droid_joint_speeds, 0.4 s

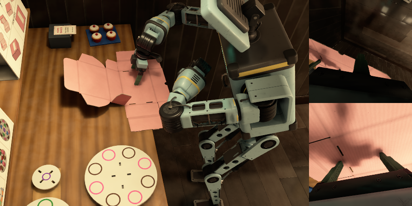R joints 92 40 -76 107 64 -88 57, 513 -170 917, 23 3 -97, -14 99 0, 110. L joints 95 3 -96 125 46 -100 134, 318 -66 911, 44 -14 -89, -20 95 -25, 0. Torso joints 448. Base. Camera 533 1065 2092, -7 -66 -74, -100 3 7

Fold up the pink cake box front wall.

[0.00, 0.01, 0.00, 0.01, 0.00, 0.00, 0.00, 0.00, 0.00, 0.11, -0.06, -0.16, -0.06, 0.22, -0.17, 1.00, 0.000, 0.000, 0.000, 0.000]
